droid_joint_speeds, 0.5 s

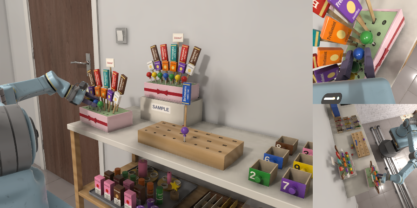R joints -77 93 -94 57 -118 -72 125, 612 442 106, 71 -49 -51, -71 -49 -51, 26. Torso joints 506. Base. Camera -94 -470 391, 76 61 -25, 63 -78 1

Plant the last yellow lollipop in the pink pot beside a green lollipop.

[-0.01, 0.00, 0.00, 0.01, 0.00, 0.00, 0.00, 0.43, 0.000, 0.000, 0.000, 0.000]
